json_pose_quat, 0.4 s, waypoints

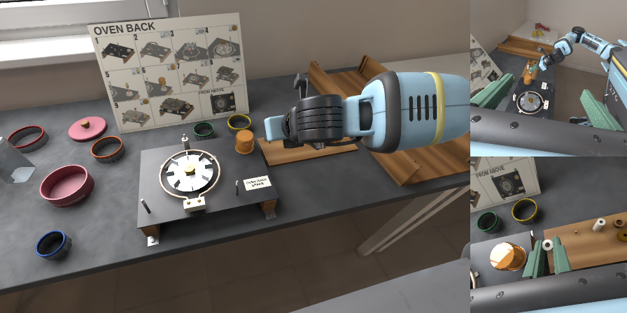R 584 -223 902, 70 -1 -71, -2 -100 -1, 15. L 499 209 1220, 0 -95 -32, -100 0 0, 110. Base. Head -14 49. Camera 198 -19 1284, 64 -16 -75, -25 -97 0
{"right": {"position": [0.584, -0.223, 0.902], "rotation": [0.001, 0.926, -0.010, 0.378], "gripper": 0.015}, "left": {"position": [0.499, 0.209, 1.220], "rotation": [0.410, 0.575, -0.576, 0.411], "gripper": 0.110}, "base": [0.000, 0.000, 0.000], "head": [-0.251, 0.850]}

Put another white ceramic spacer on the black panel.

{"right": {"position": [0.497, -0.093, 0.939], "rotation": [0.005, 0.926, -0.010, 0.377], "gripper": 0.000}}
